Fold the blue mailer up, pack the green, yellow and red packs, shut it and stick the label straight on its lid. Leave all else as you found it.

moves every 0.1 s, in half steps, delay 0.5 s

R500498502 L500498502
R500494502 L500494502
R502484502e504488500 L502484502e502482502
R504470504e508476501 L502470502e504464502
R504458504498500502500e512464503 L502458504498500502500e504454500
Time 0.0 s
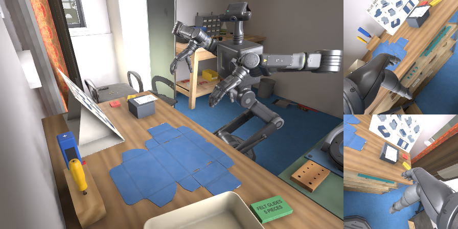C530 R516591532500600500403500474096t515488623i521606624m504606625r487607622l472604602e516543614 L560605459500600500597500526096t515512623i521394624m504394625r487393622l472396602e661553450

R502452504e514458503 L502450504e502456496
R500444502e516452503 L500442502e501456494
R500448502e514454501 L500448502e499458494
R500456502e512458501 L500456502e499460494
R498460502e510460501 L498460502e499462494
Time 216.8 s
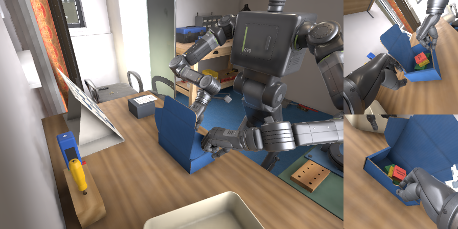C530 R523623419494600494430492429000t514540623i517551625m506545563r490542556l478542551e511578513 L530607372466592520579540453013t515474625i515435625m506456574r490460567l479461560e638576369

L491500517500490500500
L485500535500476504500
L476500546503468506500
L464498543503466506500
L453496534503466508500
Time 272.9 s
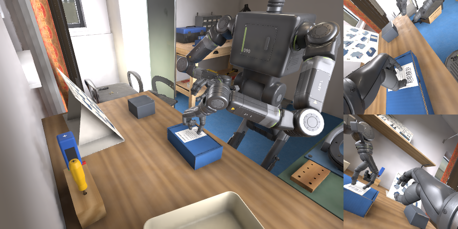C530 R529597460433552447455415473029t515525624i523568625m506569625r490540566l478539560e523588553 L524617418500600500567500426016t514475624i515431625m507457574r490460566l479461560e611590387

L510520503
L502514500
R500500500 L502512500
Lt501500500
hold
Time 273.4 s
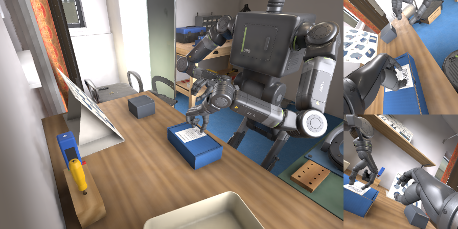C530 R529597460433552447455415473029t515525624i523568625m506569625r490540566l478539560e523588553 L527616420500600500567500426016t514475624i515431625m507457574r490460566l479461560e614591387

L502508500t501503500i500496500
L502488500t501509500i500489500
L504464498t501517500i501481500
L507442487t500515500i500484500
L518438476t500508500i500493500
L534446457
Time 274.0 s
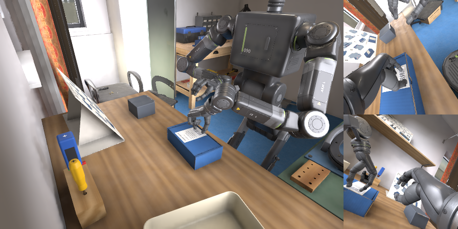C530 R529597460433552447455415473029t515525624i523568625m506569625r490540566l478539560e523588554 L529618421499600500568501426016t514476624i515432625m507457574r490460566l479461560e616591387

L547456442i500502500
L552464433
L552466433i500501500
L552464433
L549466439
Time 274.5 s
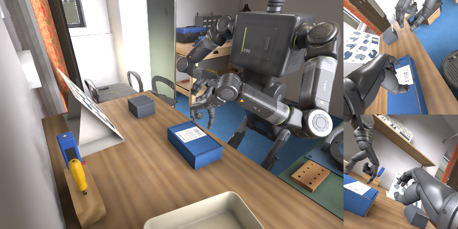C530 R529598460433552447455415473029t515525624i523568625m506569625r490540566l478539560e523588554 L532607417500600500567500426042t515492624i515413625m507457574r490460566l479461560e615588384

L531478461
hold
L500500500
hold
hold
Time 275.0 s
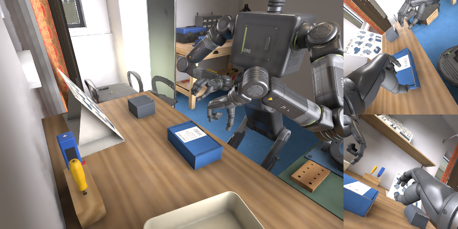C530 R529597460433552447455415473029t515525624i523568625m506569625r490540566l478539560e523588554 L545597400499600500568500426042t515492624i515415625m507457574r490460566l479461560e627583374

hold
hold
L500500498
hold
hold
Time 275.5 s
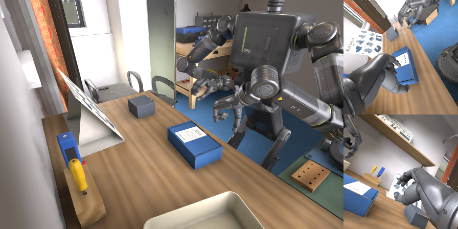C530 R529597460433552447455415473029t515525624i523568625m506569625r490540566l478539560e523588554 L548596396500600500567500426042t515493624i515415625m507457574r490460566l479461560e631580372

hold
hold
hold
hold
hold
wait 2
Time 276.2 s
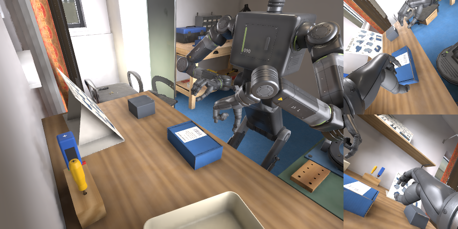C530 R529597460433552447455415473029t515525624i523568625m506569625r490540566l478539560e523588554 L548596396500600500567500426042t515493624i515415625m507457574r490460566l479461560e631580372

hold
hold
hold
hold
hold
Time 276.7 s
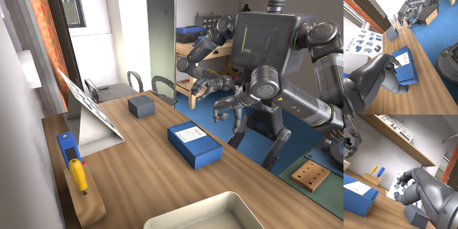C530 R529597460433552447455415473029t515525624i523568625m506569625r490540566l478539560e523588554 L548596396500600500567500426042t515493624i515415625m507457574r490460566l479461560e631580372

done
